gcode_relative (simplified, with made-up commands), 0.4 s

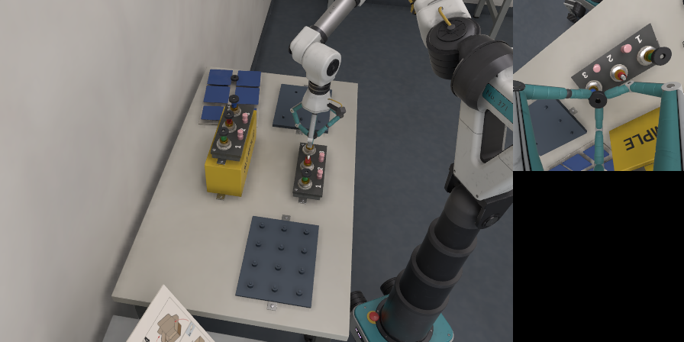R 216 -431 82, 0 0 -100, 100 -5 0, 23, tips 0 -19 167, 15 9 166, -15 10 167. Base. Camera 743 461 1063, -25 -63 -74, -94 35 2

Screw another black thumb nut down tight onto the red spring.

G91 G1 X18.8 Y26.0 Z-11.0 A0.0 B0.0 C10.9 S8.1
